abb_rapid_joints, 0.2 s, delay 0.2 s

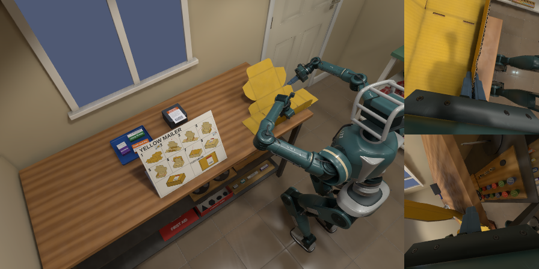R joints 93 30 -111 35 -13 73 4, 659 -198 890, 16 83 -53, -18 -50 -84, 0. L joints 103 34 -98 100 -67 65 -29, 454 34 896, -1 -43 -90, -100 1 0, 3. Torso joints 260. Base. Camera -163 1001 2095, 53 -31 -79, -56 -83 -5
T_ROB_R: MoveAbsJ [92.9,30.1,-111.2,35.2,-13.1,73.1,4.5], vmax, fine, tool0;
T_ROB_R: g_MoveTo 0.0;
T_ROB_L: MoveAbsJ [103.3,34.3,-98.2,100.3,-67.2,64.6,-28.6], vmax, fine, tool0;
T_ROB_L: g_MoveTo 3.0;
Set_torso [259.6];
Set_base [0.0,0.0,0.0];

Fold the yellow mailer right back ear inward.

T_ROB_R: MoveAbsJ [99.3,34.5,-116.1,53.6,-11.3,61.7,11.3], vmax, fine, tool0;
T_ROB_L: MoveAbsJ [103.1,34.1,-98.4,100.1,-67.2,64.6,-28.7], vmax, fine, tool0;
T_ROB_L: g_MoveTo 5.8;
Set_base [-0.1,0.1,0.0];
